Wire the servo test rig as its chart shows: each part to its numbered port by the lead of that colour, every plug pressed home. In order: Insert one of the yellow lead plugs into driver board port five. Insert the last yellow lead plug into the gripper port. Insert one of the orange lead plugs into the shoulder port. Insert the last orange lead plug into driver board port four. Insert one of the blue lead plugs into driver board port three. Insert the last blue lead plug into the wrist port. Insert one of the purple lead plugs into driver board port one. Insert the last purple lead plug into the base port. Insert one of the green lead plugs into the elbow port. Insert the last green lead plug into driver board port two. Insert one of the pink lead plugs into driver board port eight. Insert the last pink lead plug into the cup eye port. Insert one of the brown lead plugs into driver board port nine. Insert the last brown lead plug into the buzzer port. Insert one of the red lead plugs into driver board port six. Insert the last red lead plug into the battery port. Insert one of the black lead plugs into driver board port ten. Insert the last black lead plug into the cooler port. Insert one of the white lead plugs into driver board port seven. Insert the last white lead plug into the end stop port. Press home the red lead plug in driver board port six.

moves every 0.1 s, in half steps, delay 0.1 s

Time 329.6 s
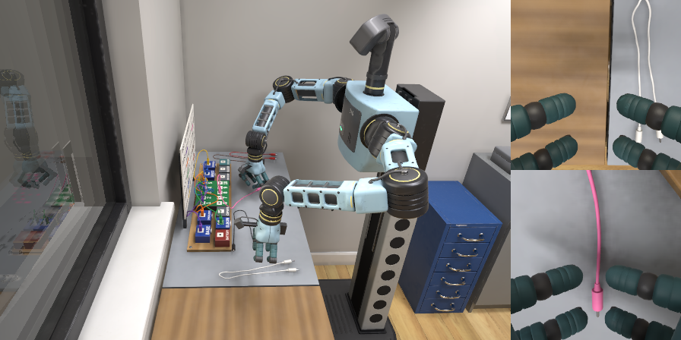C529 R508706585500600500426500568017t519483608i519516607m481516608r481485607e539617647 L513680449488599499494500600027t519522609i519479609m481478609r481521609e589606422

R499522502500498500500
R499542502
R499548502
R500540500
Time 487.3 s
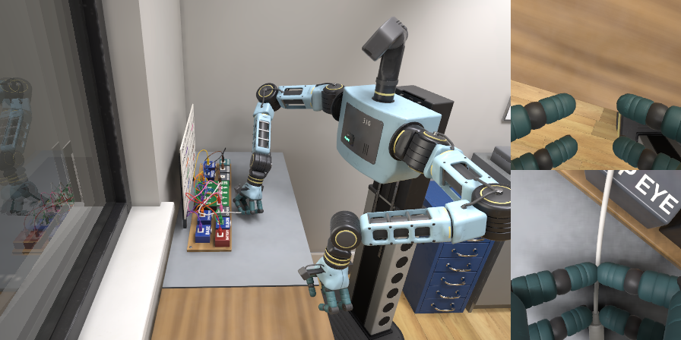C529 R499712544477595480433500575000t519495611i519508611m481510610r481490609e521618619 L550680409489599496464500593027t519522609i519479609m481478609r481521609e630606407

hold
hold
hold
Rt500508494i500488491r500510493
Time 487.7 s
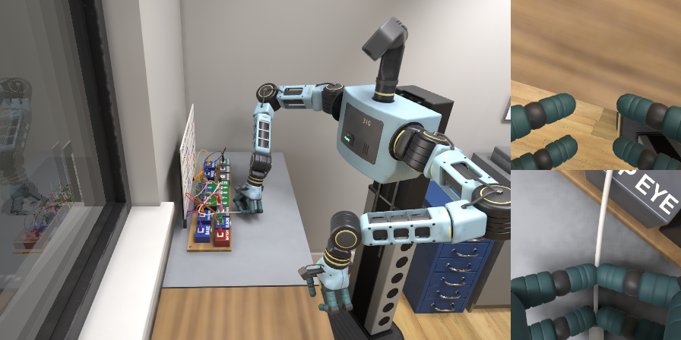C529 R499712544477595480433500575000t519495610i519507609m481508609r481492608e521618619 L550680409489599496464500593027t519522609i519479609m481478609r481521609e630606407

Rm500490492r500510492
Rt500508493i500488490m500489492
Ri500487490m500489491r500511492
Rt500509493
Ri500487489m500488491r500511491
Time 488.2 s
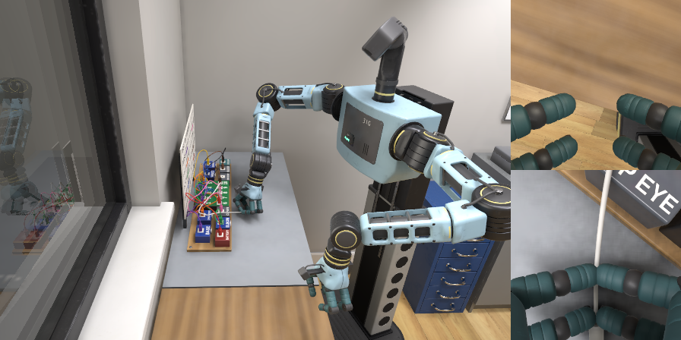C529 R499712544477595480433500575000t519495609i519506609m481507608r481492608e521618619 L550680409489599496464500593027t519522609i519479609m481478609r481521609e630606407

Rt500508494i500489492m500490493r500509493
R502496501t500507495i500490493m500493495r500507495
R502490501i500489492
R501480503t500508494i500489491m500492494r500508494
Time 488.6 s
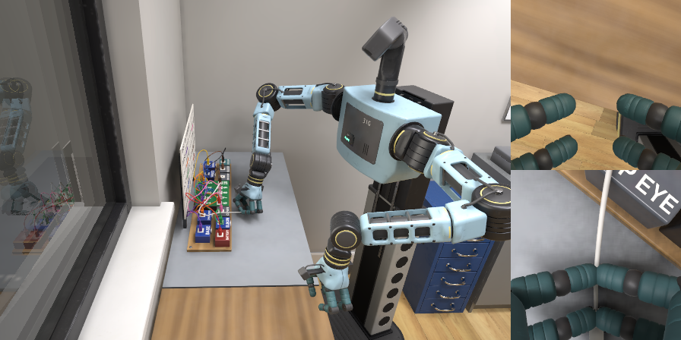C529 R499712544477595480433500575000t519495609i519506609m481506608r481494608e521618619 L550680409489599496464500593027t519522609i519479609m481478609r481521609e630606407

R501468503m500491493r500508493
R502456501t500508493i500488490r500509493
R503448499t500509493i500487490m500490492r500510492
R502458501i500487489
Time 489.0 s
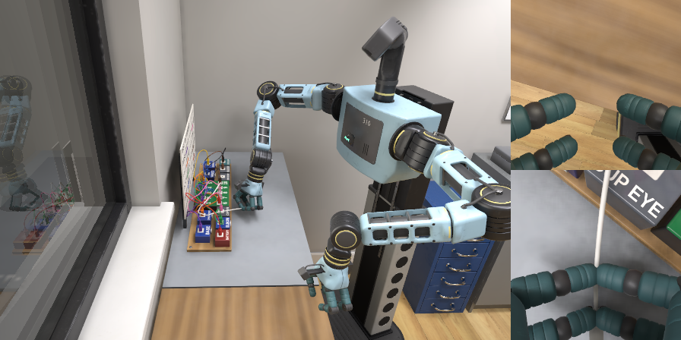C529 R499707544477595479433500575000t519495609i519506609m481506608r481494608e522616621 L550680409489599496464500593027t519522609i519479609m481478609r481521609e630606407

R500476500t500509492i500486488m500489491r500511491
Rt500510492
Ri500485488m500488490r500512490
Rt500510491i500485487m500487489r500512489
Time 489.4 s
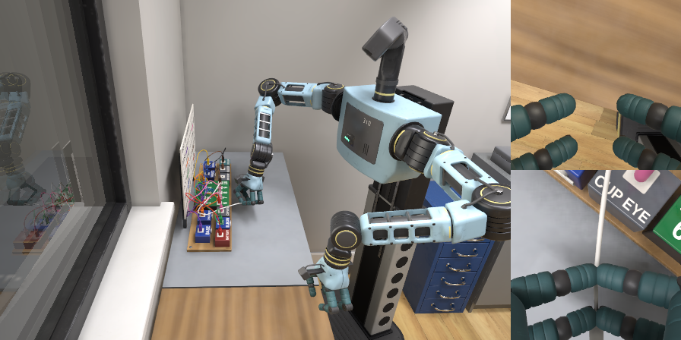C529 R500702544477595480433500575000t519496609i519506609m481506608r481494608e522614622 L550680409489599496464500593027t519522609i519479609m481478609r481521609e630606407

Ri500484486r500513489
Rt500511490m500486488r500513488
Ri500484485
R502492501i500483485m500486487r500514487
R502474501500498500500t500512490i500483484m500485486e500482504
R503448504r500515486
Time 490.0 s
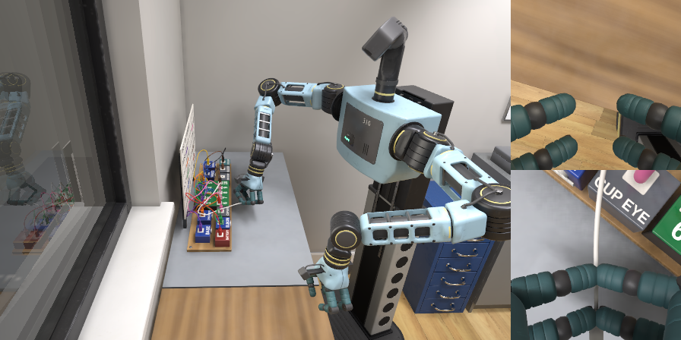C529 R500701544477595480433500574000t519496609i519506609m481506608r481494608e522614622 L550680409489599496464500593027t519522609i519479609m481478609r481521609e630606407

R503424512500498500500t500512489i500482483m500484485r500515485
R501408525500498500500i500482482r500516485
R500402542501496498500t500513488i500481482m500484484r500516484
R497406556501496498500
